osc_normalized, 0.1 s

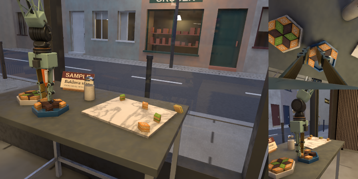R 665 255 67, 0 -1 -100, 14 -99 0, 33. Base. Camera -41 -590 420, 88 39 -28, 42 -91 5

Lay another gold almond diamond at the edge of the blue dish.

[0.002, 0.002, -0.017, 0.000, 0.000, 0.000, 0.62, 0.000, 0.000, 0.000]
